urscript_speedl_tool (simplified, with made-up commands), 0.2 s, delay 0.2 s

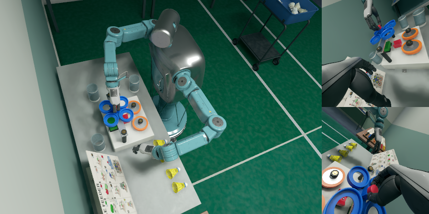R -105 1064 627, 0 100 0, 15 0 -99, 19, tips 15 29 124, 21 62 125, 5 63 125. L 69 1108 377, 0 100 1, 93 0 -36, 85, tips 15 3 125, 21 -97 126, 4 -96 125. Base. Camera 1330, 11 85 52, 99 -13 0

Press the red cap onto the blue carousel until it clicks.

right: speedl(in_tool([0.002, -0.001, 0.024, 0.00, 0.00, 0.00]), a=5)
right: rq_move(249)
right: set_thumb([0.000, 0.000, 0.000])
right: set_index([0.000, 0.000, 0.000])
right: set_middle([0.000, 0.000, 0.000])
left: speedl(in_tool([0.000, 0.000, 0.000, 0.00, 0.00, 0.00]), a=5)
left: rq_move(30)
left: set_thumb([0.000, 0.000, 0.000])
left: set_index([0.000, 0.000, 0.000])
left: set_middle([0.000, 0.000, 0.000])
set_base([0.000, 0.000, 0.00])
